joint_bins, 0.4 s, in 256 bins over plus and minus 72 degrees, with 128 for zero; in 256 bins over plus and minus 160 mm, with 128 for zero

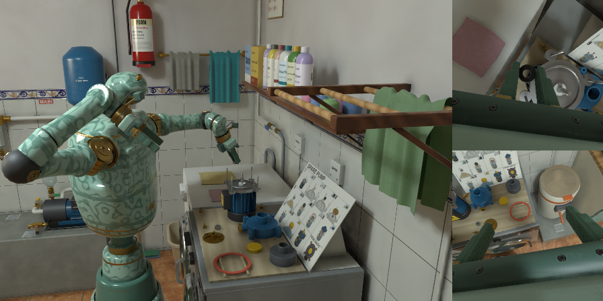R joints 45 100 20 141 -100 99 7, 313 -302 477, 73 15 -67, 28 -95 10, 110. L joints 89 54 -76 127 121 -143 -16, 445 284 253, 35 33 -88, 68 -73 0, 25. Torso joints 372. Base. Camera 767 -1378 797, -21 94 -28, 98 21 0

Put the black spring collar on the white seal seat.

128 127 128 129 127 128 129 255 116 109 133 127 99 133 103 0 130 128 128 128
